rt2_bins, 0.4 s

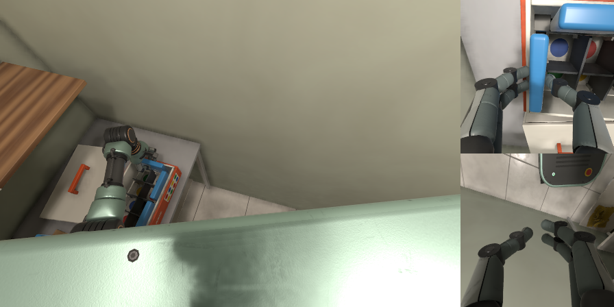R 184 -238 853, 15 0 -99, -1 100 0, 12, tips 0 -15 146, 12 14 147, -12 14 147. L 485 304 909, 5 -3 -100, -92 38 -6, 19, tips 0 18 145, 12 -18 146, -12 -18 146. Base. Camera 114 -6 1686, 44 -4 -90, -10 -100 0

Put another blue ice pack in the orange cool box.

0 128 128 128 128 128 128 231 128 128 128 128 128 128 128 128 128 126 130 149 128 130 124 182 128 136 128 128 121 128 128 121 128 128 128 128
